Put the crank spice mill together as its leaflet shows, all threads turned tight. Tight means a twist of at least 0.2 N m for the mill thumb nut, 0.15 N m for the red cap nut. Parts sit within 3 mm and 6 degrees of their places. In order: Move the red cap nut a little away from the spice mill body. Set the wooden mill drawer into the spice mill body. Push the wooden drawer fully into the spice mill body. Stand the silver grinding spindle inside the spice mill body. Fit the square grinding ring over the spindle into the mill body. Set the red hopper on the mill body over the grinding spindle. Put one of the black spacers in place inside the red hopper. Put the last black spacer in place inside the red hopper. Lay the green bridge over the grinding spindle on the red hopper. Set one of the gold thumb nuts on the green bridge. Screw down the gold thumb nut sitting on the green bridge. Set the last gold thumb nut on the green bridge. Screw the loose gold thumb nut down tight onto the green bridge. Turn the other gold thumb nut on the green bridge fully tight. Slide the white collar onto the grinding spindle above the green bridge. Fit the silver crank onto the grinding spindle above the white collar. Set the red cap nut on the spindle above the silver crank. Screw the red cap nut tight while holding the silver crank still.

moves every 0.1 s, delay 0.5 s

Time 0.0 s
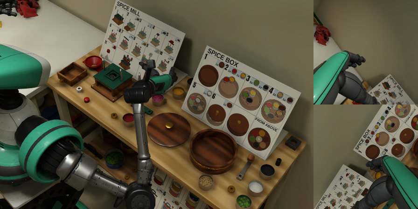C546 R504721505481521596593535511096t515488623i521606624m504606625r487607622l472604602e489769402 L359712588595521523524496403096t515512623i521394624m504394625r487393622l472396602e315786539

hold
R500497500e501494496 L500498500
R499492499e501484489 L499493499e502494501
R499485498e500473484 L499486499e504487501
R499479498e498466483 L499479498e505481500
R499474499e498461485 L499474499e503476499
R499470500500500499500e499459487 L499471499e501472501
R500470500e499461490 L500471500500500500500e500472502
R501474500500500500500e498466492 L500474500e501475500
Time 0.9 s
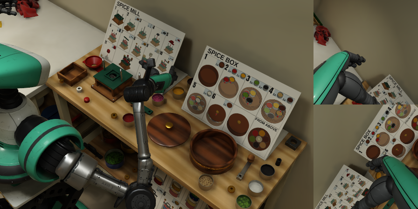C546 R503718505481521596593535511096t515488623i521606624m504606625r487607622l472604602e490763399 L359709588595521523524496403096t515512623i521394624m504394625r487393622l472396602e316783540

R500477500e497470493 L501477501e502477498
R500478500e497471493 L501478500e502478497
R500478500e497471494 L500477500e502478498
R501478500e498472495 L500477500e502477498
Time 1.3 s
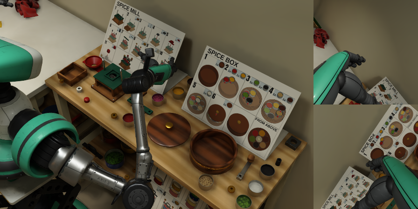C546 R503708505481521596593534511096t515488623i521606624m504606625r487607622l472604602e489751395 L358699587595520523524496403096t515512623i521394624m504394625r487393622l472396602e316775540

R501476500e498471496 L500477501e502476499
R500477500e498471495 L501478501e502477498
R500478500e498471495 L500478500e502477499
R500479500e498473496 L501478500e503478499
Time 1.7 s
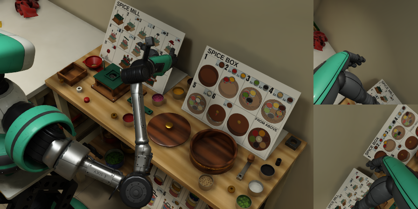C546 R503699505481521596593535511096t515488623i521606624m504606625r487607622l472604602e489738392 L358689587595520523524496403096t515512623i521394624m504394625r487393622l472396602e317765540

R501479500e499473496 L500478500e503478499
R501479501e499472496 L501479501e504478499
R501482501e498473495 L500482501e505481498
R500486500e497475493 L501486500e507484495
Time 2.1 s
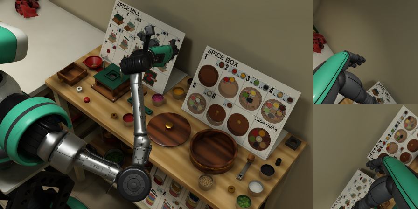C546 R503690505481521596593535511096t515488623i521606624m504606625r487607622l472604602e488727390 L359680588595520523524496403096t515512623i521394624m504394625r487393622l472396602e318756539

R500493500e498483493 L501492500e507491496
Re499491496 Le504496499
L500501500
hold
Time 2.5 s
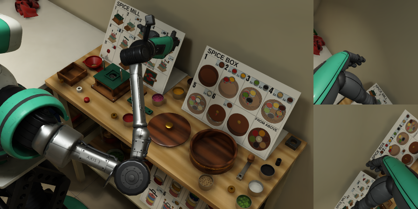C546 R504681505481521596593535511096t515488623i521606624m504606625r487607622l472604602e487716388 L359672588595520523524496403096t515512623i521394624m504394625r487393622l472396602e319747539

hold
hold
B500501500
B499507502
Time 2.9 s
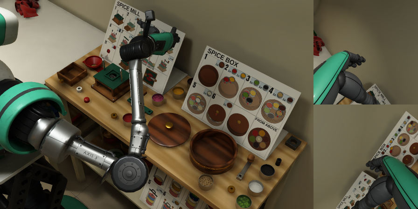C546 R504679505481521596593535511096t515488623i521606624m504606625r487607622l472604602e486708386 L359669588595520523524496403096t515512623i521394624m504394625r487393622l472396602e321743537

B497518505
B495529508
L493502505499500500500 B494537509
B493542510
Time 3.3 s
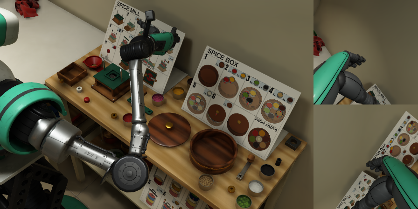C546 R504679505481521596593535511096t515488623i521606624m504606625r487607622l472604602e486709386 L359669588595520523524496403096t515512623i521394624m504394625r487393622l472396602e321743538

B493542511
B493537510
B495528507
R505501496500500501500 B497517504
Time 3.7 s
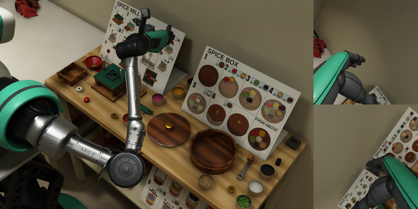C546 R498679510479520596593535513096t515488623i521606624m504606625r487607622l472604602e482709391 L352668591595521525526496404096t515512623i521394624m504394625r487393622l472396602e315743541

L505497496
hold
hold
hold
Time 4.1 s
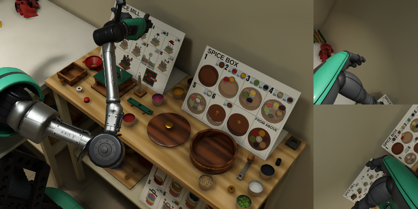C546 R479678525477521595593534515096t515488623i521606624m504606625r487607622l472604602e468709405 L331670602594521527529495404096t515512623i521394624m504394625r487393622l472396602e296743549

hold
hold
hold
hold
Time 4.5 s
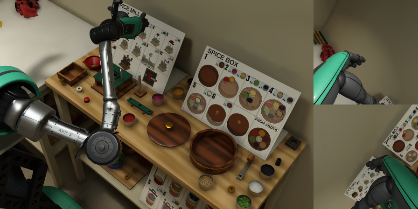C546 R479679525476521595592535515096t515488623i521606624m504606625r487607622l472604602e467709406 L331669601594521528529496404096t515512623i521394624m504394625r487393622l472396602e295743550

hold
hold
Li501500500r500508501l500501501
Li502500500m501500500r500538496l502520507
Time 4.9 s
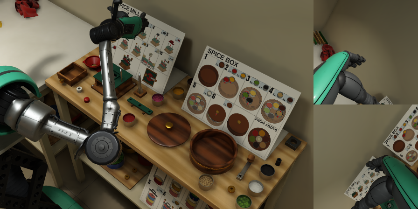C546 R478679526476521595592535515096t515488623i521606624m504606625r487607622l472604602e467709406 L330669602594521528529496404096t515512623i521394624m504394625r487393622l472396602e294743550

Lm502500500r502563471l505552498
Li502500500r502553451l507562471
Lr502525452l505540452
Lr501504474l502513464
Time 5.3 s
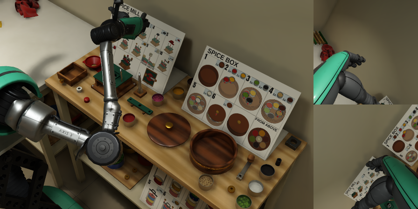C546 R479679525476521595592535515096t515488623i521606624m504606625r487607622l472604602e467709406 L330669601594521528529496404096t515512623i521394624m504394625r487393622l472396602e295743550

Ll500500483
Lr500500498l500499496
L500500500r500500498l500499497
L504500502500501501500
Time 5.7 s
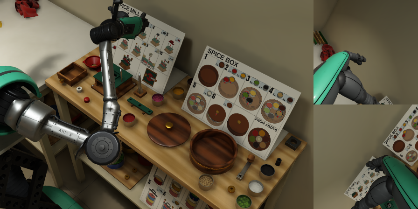C546 R479679526476521595592535515096t515488623i521606624m504606625r487607622l472604602e467709406 L330669602594521528529496404096t515512623i524395624m506394625r489460576l479462577e294743550

L511500504501503502500
L520500507502505503500
L529501510502508504500
L537502512503509505500
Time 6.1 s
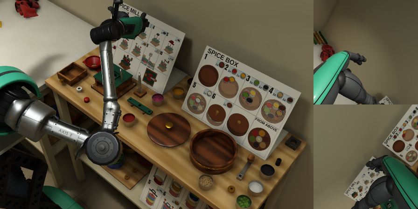C546 R479679526476521595592535515096t515488623i521606624m504606625r487607622l472604602e467709406 L330669602594521528529496404096t515512623i524395624m506394625r490460567l478461561e295743550

L545506513503511506500
L553511513503512506500e499494505
L560516512503514507500e498494505
L564524511503514508500e498493506
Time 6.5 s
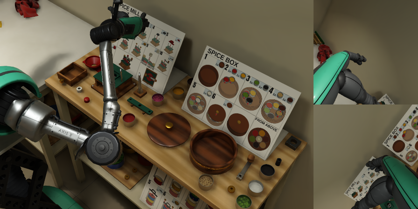C546 R479679526476521595592535515096t515488623i521606624m504606625r487607622l472604602e467709406 L336669603594523523524498403096t515512623i524395624m506394625r490460566l478461560e294742551

L567532509503514509500e500493506
L568541506503514510500e499494506
L566549503503514510500e499493505
L562559500502513511500e498494505
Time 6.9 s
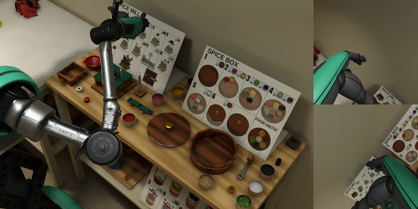C546 R479679526476521595592535515096t515488623i521606624m504606625r487607622l472604602e467709406 L357674608594532507506504400096t515512623i524395624m506394625r490460566l478461560e294739554

L557566496502512511500e498494504
L549572493502511511500e497495503
L540575491502510511500e496495503
L531576490501509511500e496494503
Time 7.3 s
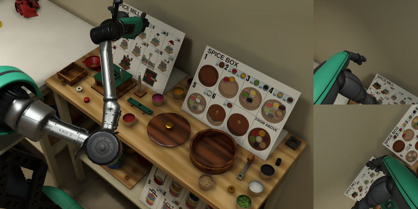C546 R479679526476521595592535515096t515488623i521606624m504606625r487607622l472604602e467709406 L381687610590543492488507401096t515512623i524395624m506394625r490460566l478461560e294737556

L523574489501508510500e496495502
L515569489502507509500e496495501
L508564489502506509500e496496501
L502555490501505508500e496496501
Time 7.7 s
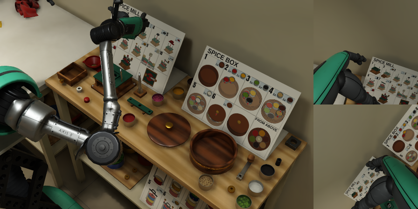C546 R479679526476521595592535515096t515488623i521606624m504606625r487607622l472604602e467709406 L403717607578558477469505405096t515512623i524395624m506394625r490460566l478461560e293734558

L499545491501504506500e497497501
L498534493501503505500e497498500
L498523495501502503500e499499500
L499511498500501502500
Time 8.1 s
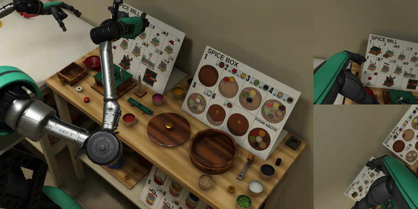C546 R479679526476521595592535515096t515488623i521606624m504606625r487607622l472604602e467709406 L410746603567568471458502409096t515512623i524395624m506394625r490460566l478461560e292732559

hold
hold
hold
hold
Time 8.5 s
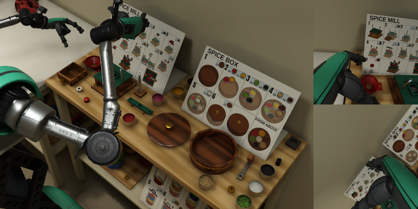C546 R479679526476521595592535515096t515488623i521606624m504606625r487607622l472604602e467709406 L409761600561573469454500411096t515512623i524395624m506394625r490460566l478461560e291731559

hold
L500499500
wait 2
Rm500499500
Ri498500500m500485500r500492501l500499501
Ri496500500m500453485r500462496l502480507
Ri495500500m501445465r502437471l505448498
Rm502459453r502448450l507438471
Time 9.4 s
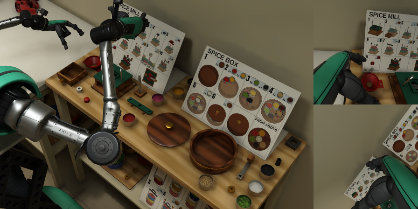C546 R479679526476521595592535515096t515488623i521606624m504606625r487607622l472604602e467709406 L409762600560573468454500411096t515512623i524395624m506394625r490460566l478461560e291731559

Ri498500500m502483465r502475452l505460452
Rr501496474l502487464
Rl500500483
Rl500501496
Rr500500498l500501497
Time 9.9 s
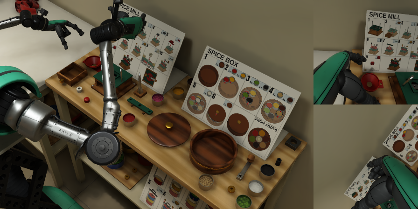C546 R479679526476521595592535515080t515488623i517606624m504560610r487565615l474579609e467709406 L409762600560573468454500411096t515512623i524395624m506394625r490460566l478461560e291731559

R498501501501499502500r500500499
R495502503502498506500
R491503506503496511500e500502501
R488504508504495516500e500502501 L500499500
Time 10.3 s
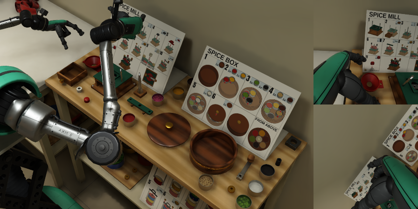C546 R479679526476521595592535515072t515488623i515605624m506543575r490540567l478538562e467709406 L409762600560573468454500411096t515512623i524395624m506394625r490460566l478461560e291731559

R485505509506494520500e499503501
R482505510507493525500e499505502
R480503511508492531500e499506502
R479501511508492536500e500504503
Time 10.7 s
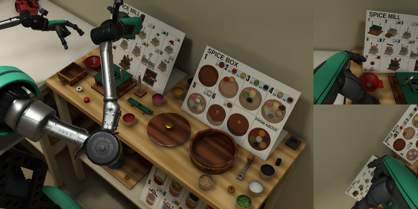C546 R478679526474519595591538517072t515488623i515606624m506543575r490540566l478539560e467709406 L409762600560573468454500411096t515512623i524395624m506394625r490460566l478461560e291731559

R480498511508492541500e499507503
R482496510508492545500e499508504
R486493509508493550500e498508504
R491493509507493555500e498509503
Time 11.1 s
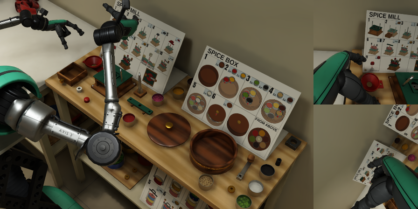C546 R470680530462500593573562529072t515488623i515606624m506543575r490540566l478539560e467711407 L409761600560573468454500411096t515512623i524395624m506394625r490460566l478461560e291731559

R498491508507494559500e498509504
R507493508505495562500e498510504
R515497508503496565500e497512504
R522501508502496567500e496512505
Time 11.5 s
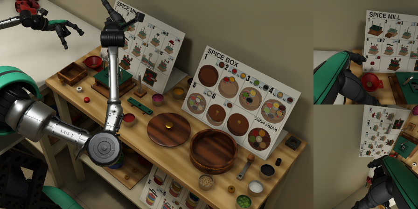C546 R463678534461472588532585542072t515488623i515606624m506543575r490540566l478539560e467713409 L409761600560573468454500411096t515512623i524395624m506394625r490460566l478461560e291731559

R529508509501497569500e496512504
R534517509500498571500e496512504
R537527510499499572500e495513504
R537537510498500572500
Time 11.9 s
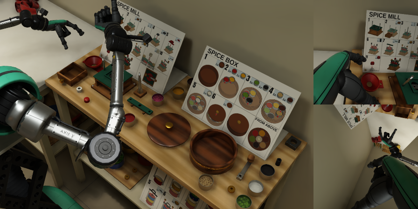C546 R463674537491443582459577549072t515488623i515606624m506543575r490540566l478539560e466716410 L409762600560573468454500411096t515512623i524395624m506394625r490460566l478461560e291731559

R535545510497501571500
R529554509496501570500
R524560507495502568500
R516564505494503566500e495510502
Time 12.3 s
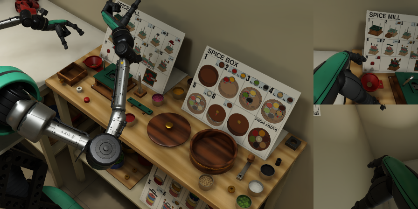C546 R478679541544463582412499547072t515488623i515606624m506543575r490540566l478539560e464722412 L409762600560573468454500411096t515512623i524395624m506394625r490460566l478461560e291731559

R509565503494504563500
R505566499492506560500
R503564492490509556500
R500560487488510551500
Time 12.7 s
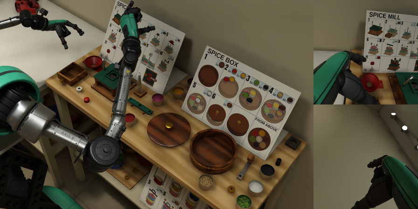C546 R492700545554520582451428549072t515488623i515606624m506543575r490540566l478539560e462726414 L409761600560573468454500411096t515512623i524395624m506394625r490460566l478461560e291731559

R495555485488510546500
R491549484489509541500
R487542485490508537500
R486534486490506531500
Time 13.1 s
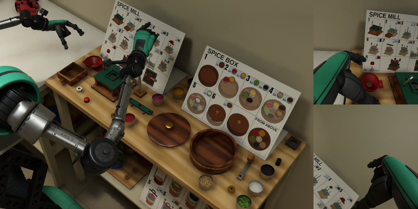C546 R494724546526559577516419557072t515488623i515606624m506543575r490540566l478539560e461729414 L409761600560573468454500411096t515512623i524395624m506394625r490460566l478461560e291731559

R487527489491505525500
R489521490493504520500
R491515493495503515500
R494507495497502508500
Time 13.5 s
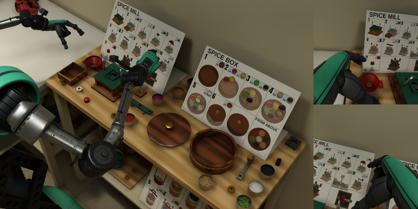C546 R491750539486576564570462560072t515488623i515606624m506543575r490540566l478539560e459731412 L409761600560573468454500411096t515512623i524395624m506394625r490460566l478461560e291731559

R497503498498501503500
hold
hold
hold
